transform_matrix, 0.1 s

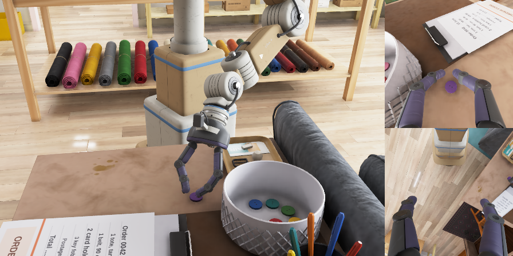R 347 2 438, 0 0 -100, 0 100 0, 126, tips 0 -74 146, 0 74 147. L 361 520 40, 64 39 -66, 49 -87 -4, 14, tips 0 15 146, 0 -15 147. Camera 727 1023 538, -51 -70 -49, -81 59 0
right matrix: -1.000 -0.001 -0.002 0.347 -0.001 1.000 -0.003 0.002 0.002 -0.003 -1.000 0.438; gripper: 0.126; thumb: 0.000 -0.074 0.146; index: 0.000 0.074 0.147
left matrix: 0.591 0.494 0.638 0.361 0.306 -0.869 0.389 0.520 0.746 -0.035 -0.665 0.040; gripper: 0.014; thumb: 0.000 0.015 0.146; index: 0.000 -0.015 0.147

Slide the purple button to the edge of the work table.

right matrix: -1.000 0.000 -0.001 0.347 0.000 1.000 -0.002 0.002 0.001 -0.002 -1.000 0.438
left matrix: 0.550 0.525 0.650 0.360 0.340 -0.851 0.399 0.520 0.763 0.001 -0.647 0.031; thumb: 0.000 0.016 0.146
